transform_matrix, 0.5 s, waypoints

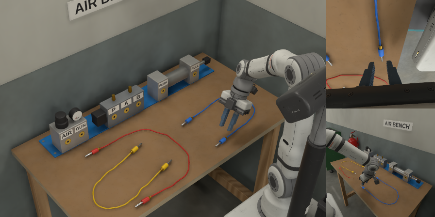R 381 -36 75, -3 41 -91, -99 -11 -1, 26. Base. Camera -517 1037 1314, 58 -50 -64, -64 -77 1
matrix: 0.103 -0.994 -0.034 0.381 -0.903 -0.108 0.415 -0.036 -0.416 -0.012 -0.909 0.075; gripper: 0.026
base: 0.000 0.000 0.000

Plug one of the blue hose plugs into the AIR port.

matrix: 0.122 -0.992 -0.043 0.377 -0.899 -0.129 0.418 -0.029 -0.420 -0.012 -0.907 0.060
